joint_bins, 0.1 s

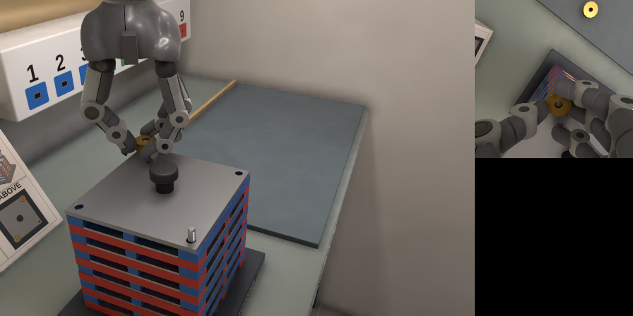R joints -8 34 16 81 -31 78 137, 644 198 200, 0 0 -100, -70 -72 0, 20, tips 0 -18 175, 30 8 175, 0 26 180, -30 9 175. Torso joints 764. Base. Camera 270 530 462, 47 -72 -51, -82 -57 4

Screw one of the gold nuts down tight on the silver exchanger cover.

125 128 124 127 131 128 145 11 128 128 128 128 128 128 128 128 128 128 128 128 128 128 128 128
